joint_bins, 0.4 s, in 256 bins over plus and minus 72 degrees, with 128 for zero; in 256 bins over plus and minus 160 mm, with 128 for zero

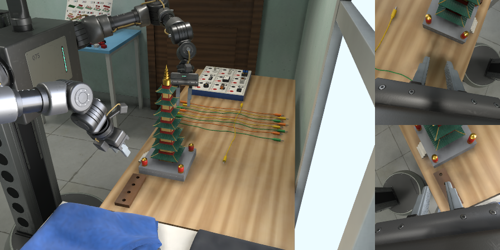R joints 109 47 -111 123 -47 6 -87, 476 -170 159, 12 48 -87, 97 -24 0, 33. L joints 106 45 -111 102 -49 19 -106, 561 212 155, 10 -49 -87, -98 -19 0, 33. Torso joints 649. Base. Camera 923 -934 762, -25 83 -51, 96 29 1

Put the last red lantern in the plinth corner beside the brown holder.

done
